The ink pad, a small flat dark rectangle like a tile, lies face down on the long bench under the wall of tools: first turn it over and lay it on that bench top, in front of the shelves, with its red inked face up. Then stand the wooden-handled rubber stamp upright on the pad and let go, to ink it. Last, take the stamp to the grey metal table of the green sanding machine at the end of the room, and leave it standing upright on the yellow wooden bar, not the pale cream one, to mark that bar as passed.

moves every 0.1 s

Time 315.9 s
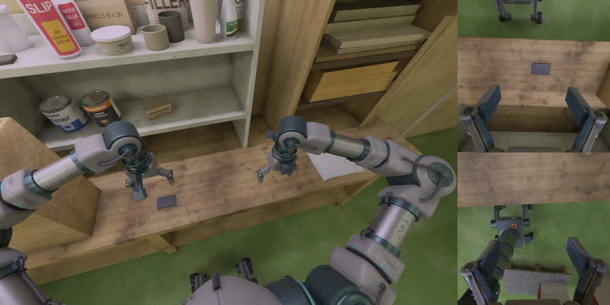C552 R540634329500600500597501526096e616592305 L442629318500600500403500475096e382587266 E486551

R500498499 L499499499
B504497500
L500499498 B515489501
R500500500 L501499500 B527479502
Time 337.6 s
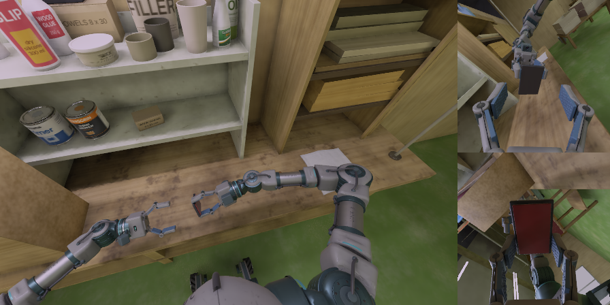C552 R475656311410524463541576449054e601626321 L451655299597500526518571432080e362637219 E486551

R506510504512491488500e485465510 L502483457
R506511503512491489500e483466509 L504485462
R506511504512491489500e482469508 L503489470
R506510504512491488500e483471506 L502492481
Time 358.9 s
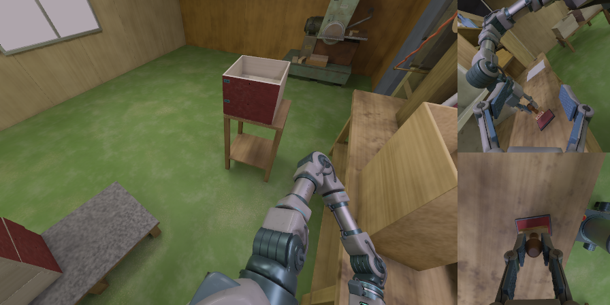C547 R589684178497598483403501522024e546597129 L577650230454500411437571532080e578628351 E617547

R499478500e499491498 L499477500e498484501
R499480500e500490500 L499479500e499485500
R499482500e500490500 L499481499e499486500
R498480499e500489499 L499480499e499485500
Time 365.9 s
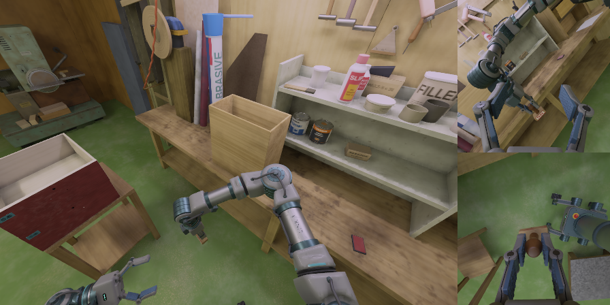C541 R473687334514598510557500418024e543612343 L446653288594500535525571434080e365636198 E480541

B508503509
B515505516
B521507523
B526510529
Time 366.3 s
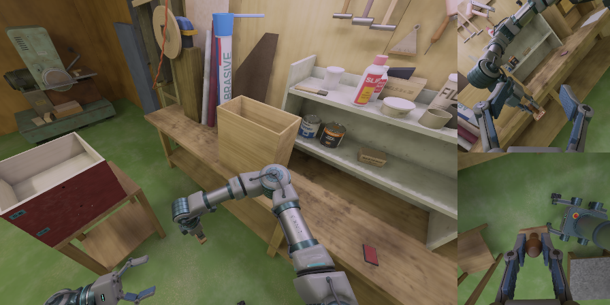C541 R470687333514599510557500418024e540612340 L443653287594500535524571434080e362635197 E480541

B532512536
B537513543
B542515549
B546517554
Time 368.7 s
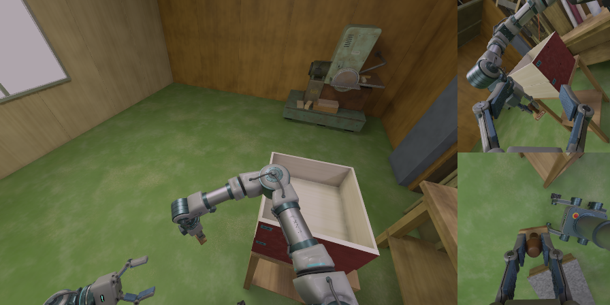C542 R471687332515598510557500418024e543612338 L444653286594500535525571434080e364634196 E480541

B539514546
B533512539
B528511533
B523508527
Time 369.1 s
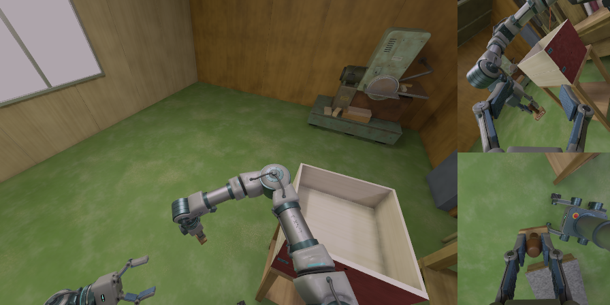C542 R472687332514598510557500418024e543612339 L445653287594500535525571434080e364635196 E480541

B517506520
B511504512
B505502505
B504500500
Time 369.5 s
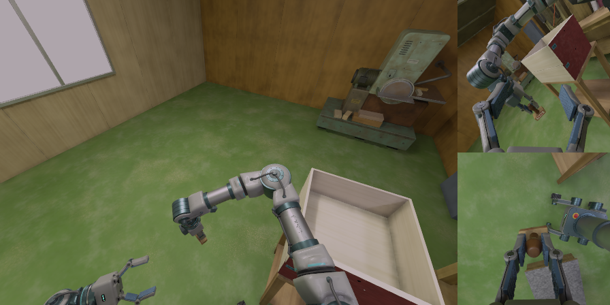C542 R472687333514598510557500418024e542612341 L445653287594500535525571434080e365635196 E480541

B509500495
B517501490
B525502486
B533503482
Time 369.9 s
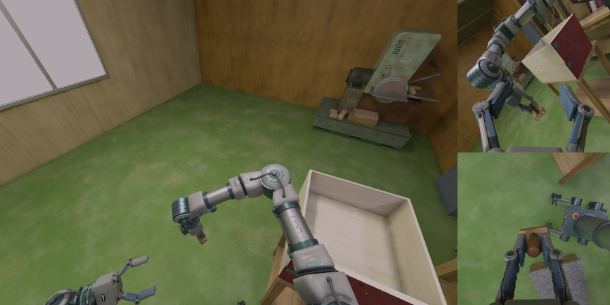C541 R471687333514599510557500418024e539612341 L444653287594500535525571434080e364635195 E480541

B541503479
B548503475
B553503472
B558503469
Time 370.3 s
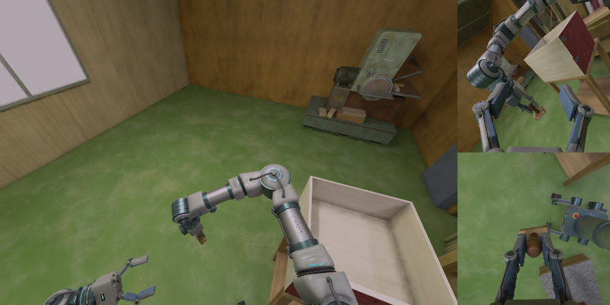C541 R471687333514598510557500418024e540612340 L444653287594500535525571434080e365635193 E480541

B563503466
B567504464
B570504463
B571504463
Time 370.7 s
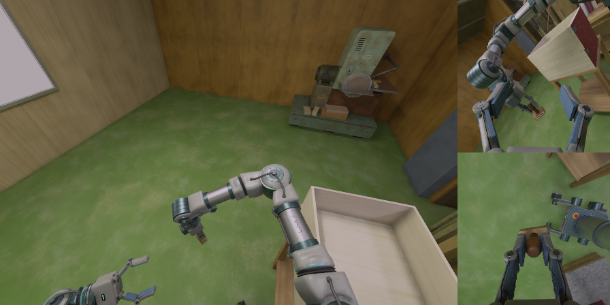C541 R472687333514599510557500418024e541612339 L445653287594500535525571434080e366635192 E480541

B571503462
B572503462
B570504463
B568504464
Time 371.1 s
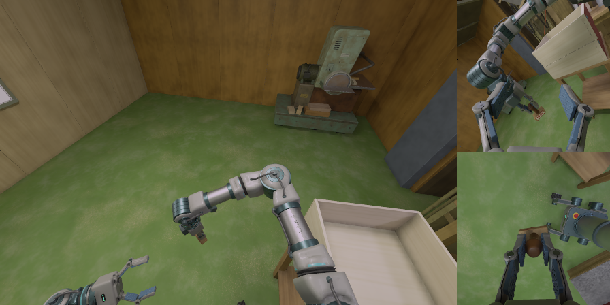C542 R472687333514599510557500418024e541612338 L445653287594500535525571434080e366635191 E480541

B565503465
B562503467
B557503470
B551503473
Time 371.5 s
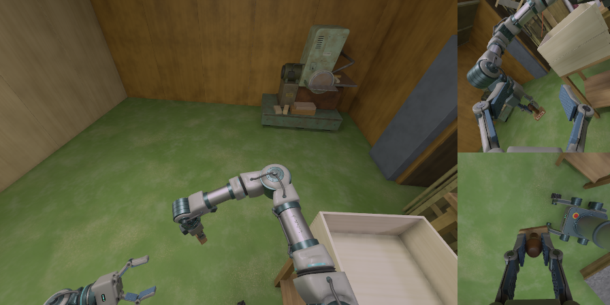C542 R472687332514599509557500418024e541612339 L445653287594500534525571434080e366635192 E480541

B545503476
B538503479
B531502483
B523502488
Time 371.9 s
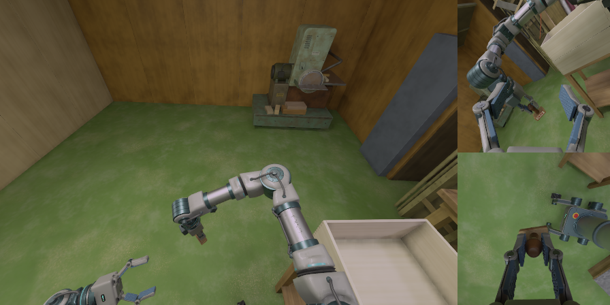C542 R472687332514599509557500418024e541612340 L445653286594500534525571434080e365635194 E480541

B515501492
hold
B503500499
B505499498
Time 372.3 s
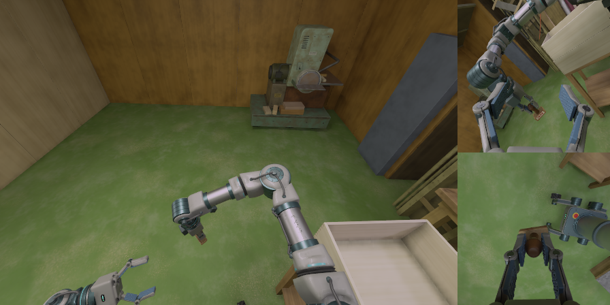C541 R471687333514599510557500418024e540612342 L444653287594500535525571434080e363635197 E480541

B511498495
B516497493
B521496491
B527494488
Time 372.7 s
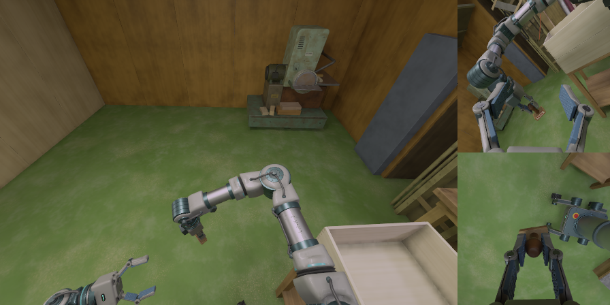C541 R472687333514598510557500418024e540612341 L445653287594500535525571434080e364635195 E480541

B532494486
B536493485
B540492482
B545491480
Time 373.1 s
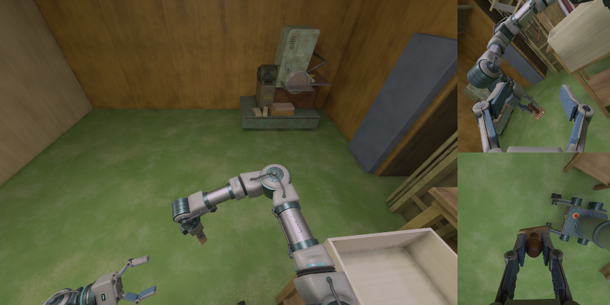C541 R472687333514598510557500418024e540612340 L445653287594500535525571434080e364635194 E480541

B549490479
B553489477
B556489475
B560488474
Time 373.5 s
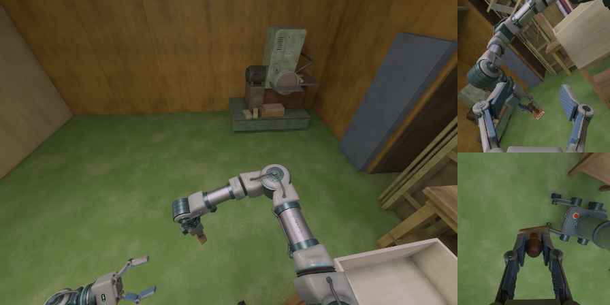C541 R472687333514599510557500418024e540612339 L445653287594500535525571434080e365635193 E480541

B563487473
B565486471
B567486470
B569485470
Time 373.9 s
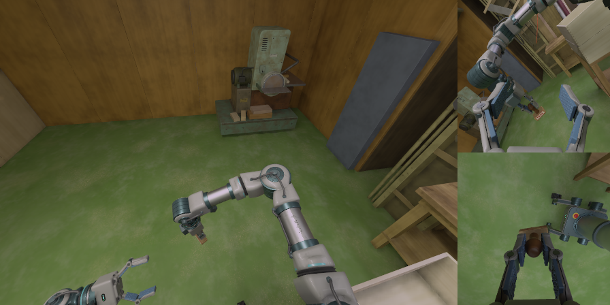C541 R472687333514599510557500418024e541612339 L445653287594500535525571434080e365635192 E480541

B571485469
B572485468
B573485467
B574484467
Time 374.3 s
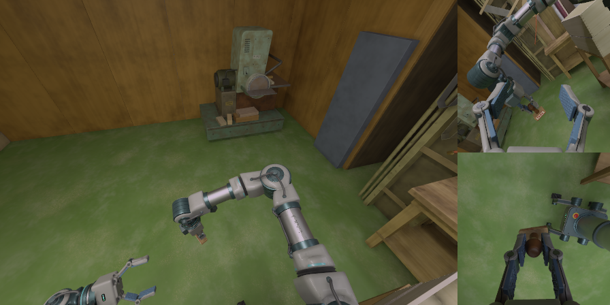C541 R472687333514599510557500418024e541612338 L445653287594500535525571434080e365635191 E480541

B574484468
B573484468
B573485468
B573485468
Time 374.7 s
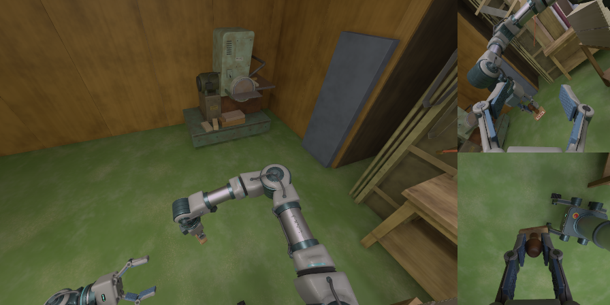C541 R472687333514599510557500418024e540612338 L445653287594500535525571434080e365635191 E480541

B571485469
B569485469
B567486470
B565486471
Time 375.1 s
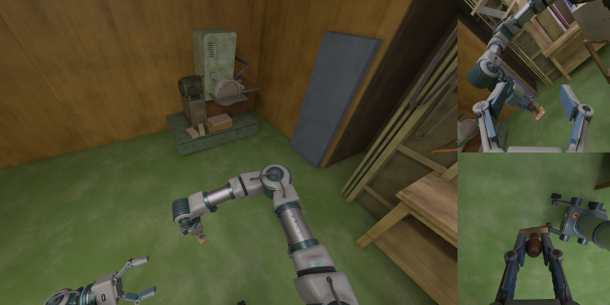C542 R472687333514599510557500418024e540612338 L445653287594500535525571434080e365635191 E480541

B562487473
B559488474
B556489475
B553489477
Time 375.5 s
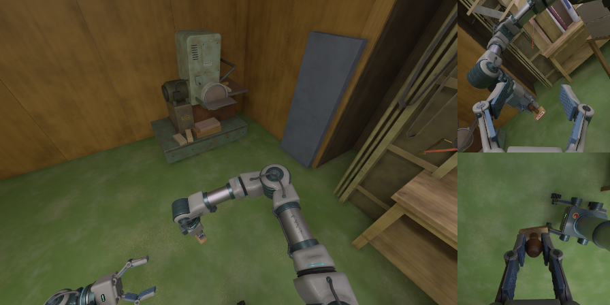C542 R472687332514599510557500418024e540612338 L445653287594500535525571434080e364635192 E480541

B549490479
B545491480
B541492482
B536493484
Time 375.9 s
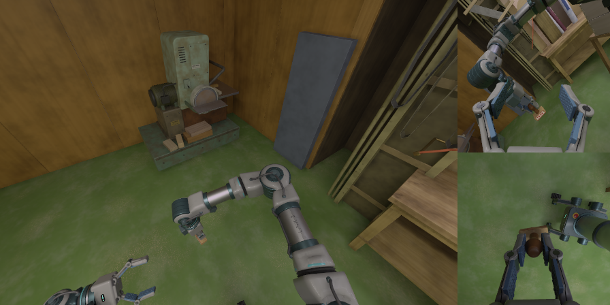C542 R471687332514599510557500418024e540612339 L445653287594500535525571434080e364635193 E480541

B531494486
B527495488
B522496490
B517497493
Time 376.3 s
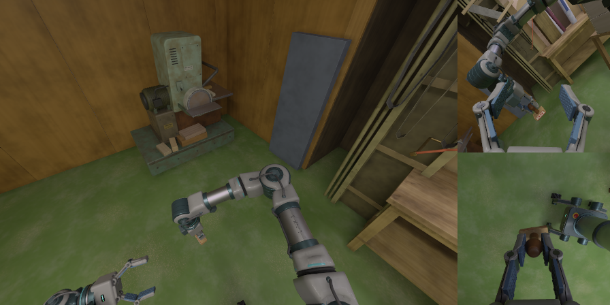C542 R471687332514599509557500418024e540612340 L444653286594500535525571434080e364635194 E480541

B511498495
B506498497
hold
B502498500
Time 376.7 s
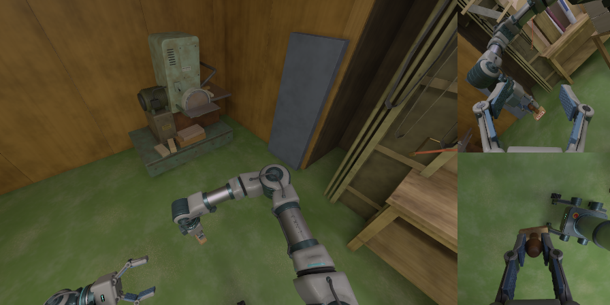C542 R471687332514599510557500418024e540612341 L444653287594500535525571434080e363635196 E480541

B505495501
B508492502
B510489502
B512486502
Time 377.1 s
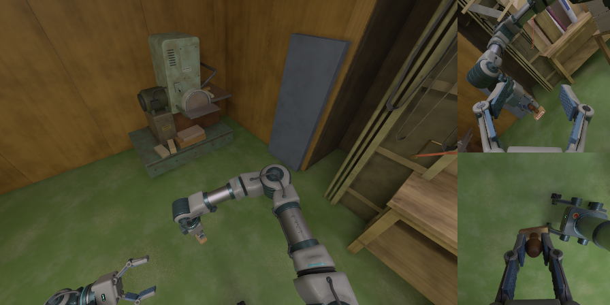C541 R472687333514598510557500418024e541612341 L445653287594500535525571434080e364635196 E480541

B515484502
B518481503
B521479503
B524476503
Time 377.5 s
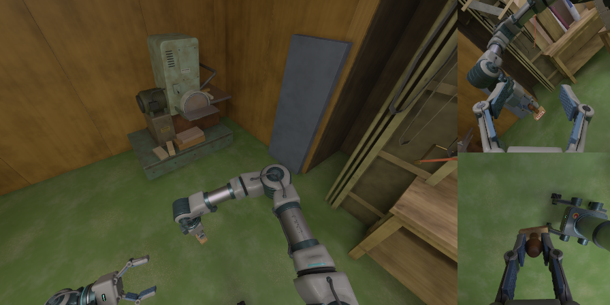C541 R472687333514599510557500418024e541612341 L445653287594500535525571434080e363635196 E480541

B526474504
B528471504
B530468504
B533466505
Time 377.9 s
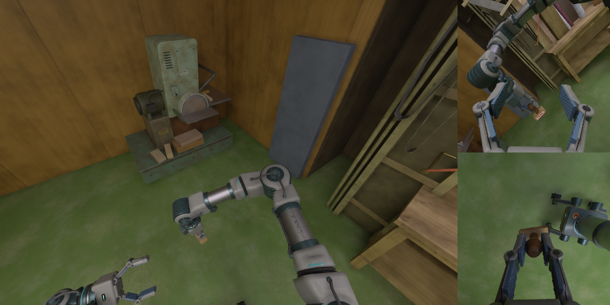C541 R472687333514598510557500418024e541612340 L445653287594500535525571434080e363635196 E480541

B535464505
B537462505
B539460506
B541458506
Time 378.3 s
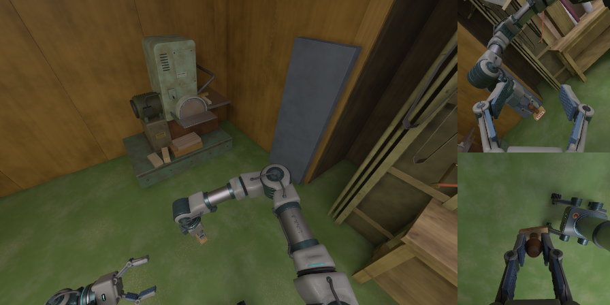C541 R472687333514599510557500418024e540612339 L445653287594500535525571434080e363635195 E480541

B542456506
B544455507
B545453507
B547452507
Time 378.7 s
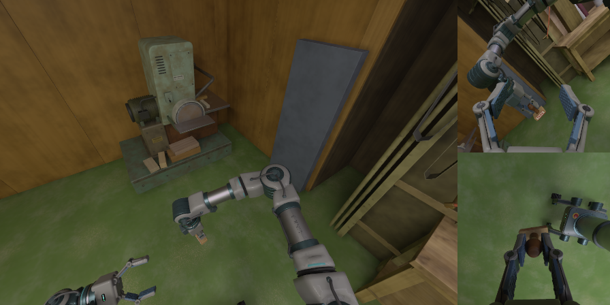C541 R472687333514599510557500418024e540612339 L445653287594500535525571434080e362635194 E480541

B548450507
B549449507
B550448507
B552448507
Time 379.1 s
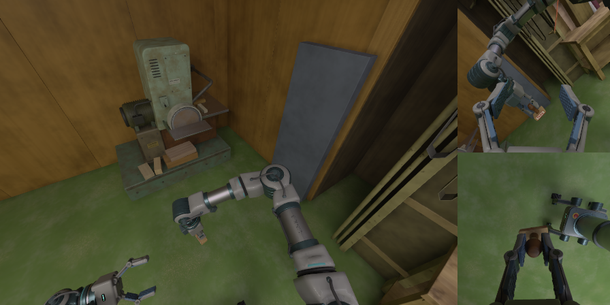C541 R472687333514599510557500418024e539612338 L445653287594500535525571434080e362635194 E480541

B552447507
B553446508
B553445508
B553445508
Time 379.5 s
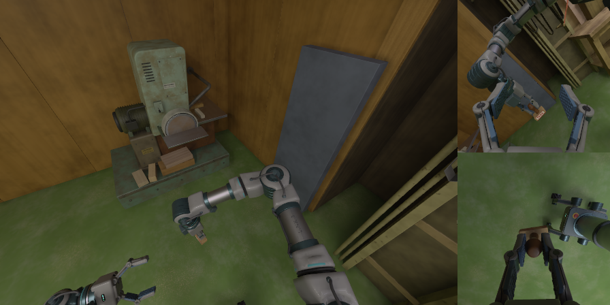C541 R472687333514599510557500418024e539612338 L445653287594500535525571434080e362635194 E480541

B553445508
B554445508
B554445508
B553445507
